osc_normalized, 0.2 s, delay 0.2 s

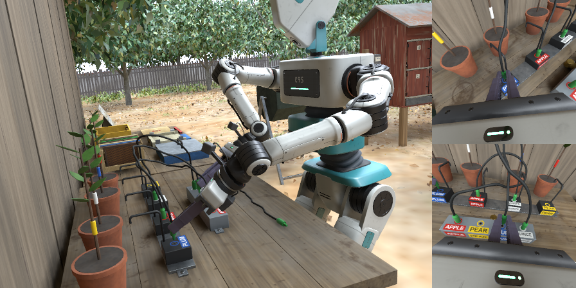R 566 9 888, 84 -12 -53, -15 -99 0, 13. L 738 272 892, 60 -49 -64, -63 -78 0, 13. Base. Camera 944 1036 1266, -39 -89 -23, -91 42 -9

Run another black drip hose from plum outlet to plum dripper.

[-0.002, -0.001, -0.047, 0.000, 0.000, 0.000, 0.99, -0.003, 0.000, -0.049, 0.001, 0.015, -0.001, 0.99, 0.000, 0.000, 0.000]
